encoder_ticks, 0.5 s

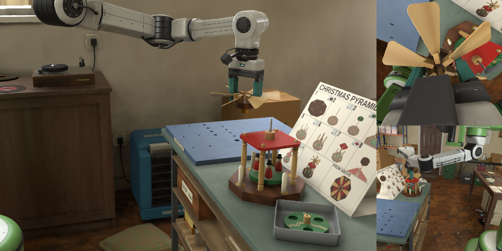R joints -54 75 79 84 -73 -99 -83, 847 91 242, 0 0 -100, 82 -57 0, 72. Torso joints 438. Base. Camera 752 -1243 571, -5 95 -30, 100 6 1
1435,2896,2951,3008,1212,924,1105,72,438,0,0,2048

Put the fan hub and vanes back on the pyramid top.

1637,2945,2913,2858,1198,917,1058,71,438,0,0,2048
